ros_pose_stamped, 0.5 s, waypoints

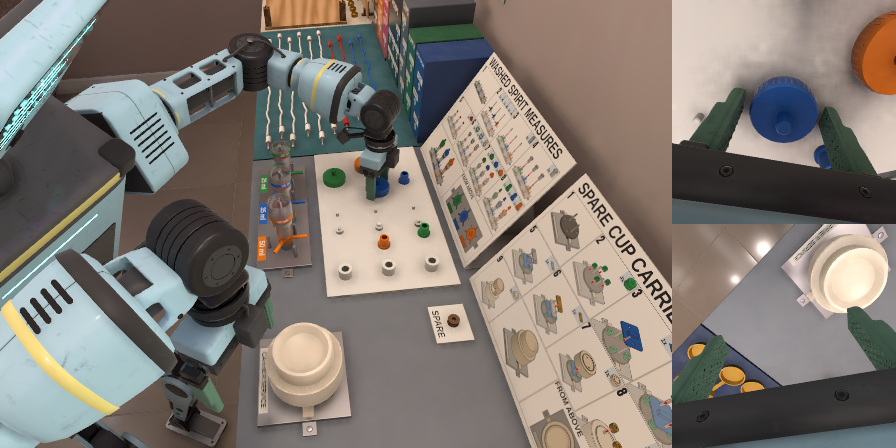R 497 -22 237, 0 0 -100, 0 100 0, 110. L 454 588 15, -1 0 -100, 5 100 0, 69. Base. Camera 737 -219 755, -31 63 -71, 91 41 -4
right_pose: {position: {x: 0.4967, y: -0.0220, z: 0.2371}, orientation: {x: 0.000, y: 1.000, z: 0.000, w: 0.000}}
right_gripper: {position: 0.1100}
left_pose: {position: {x: 0.4536, y: 0.5877, z: 0.0152}, orientation: {x: -0.026, y: -1.000, z: 0.000, w: 0.004}}
left_gripper: {position: 0.0691}
base: {forward: 0.0000, left: 0.0000, turn_left: 0.000}

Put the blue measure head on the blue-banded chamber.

right_pose: {position: {x: 0.4966, y: -0.0220, z: 0.2372}, orientation: {x: 0.000, y: 1.000, z: 0.000, w: 0.000}}
left_pose: {position: {x: 0.4536, y: 0.5877, z: 0.0212}, orientation: {x: -0.026, y: -1.000, z: 0.000, w: 0.004}}
left_gripper: {position: 0.0501}
base: {forward: 0.0000, left: 0.0001, turn_left: 0.000}
